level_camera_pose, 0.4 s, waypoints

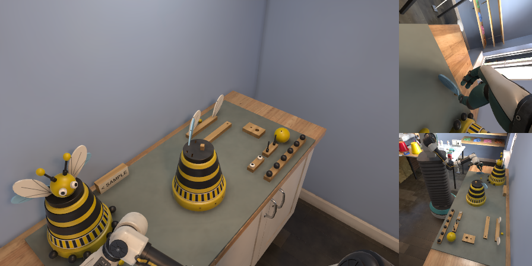R -305 842 375, -45 86 22, -47 -2 -88, 22, tips 15 29 124, 24 65 125, 6 65 125, -10 40 66, -21 39 60. Base. Camera 928, -1 63 77, 100 1 0
R424710344455586522453498412022t500500500i500500500m500500500r500500500l500500500 B500500500

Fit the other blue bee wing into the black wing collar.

R421713343452585521456497410022l500500499
